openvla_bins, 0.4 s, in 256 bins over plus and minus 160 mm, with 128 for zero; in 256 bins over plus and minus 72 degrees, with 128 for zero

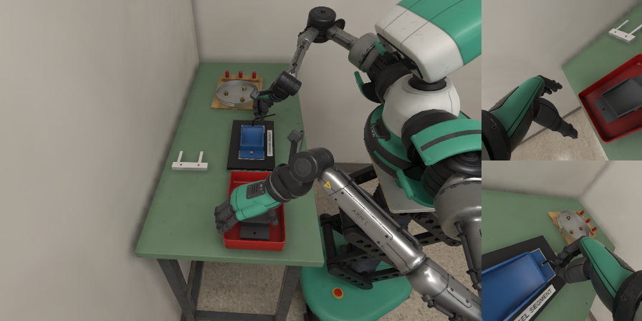R 73 -163 1040, -4 68 73, -44 -67 60, 0, tips 15 38 124, 24 54 125, 6 53 126, -10 43 56, -22 41 51. L 18 129 616, 1 71 70, 100 5 -7, 96, tips 15 10 124, 21 -102 125, 4 -104 125, -12 -104 121, -28 -102 104. Base. Camera 695, -2 -71 -71

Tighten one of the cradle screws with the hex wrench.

129 131 125 129 140 140 0 128 128 128 128 128 128 128 128 128 128 128 128 128 128 128 128 128 128 128 128 128 255 128 128 128 128 128 128 128 128 128 128 128 128 128 128 128 128 128 128
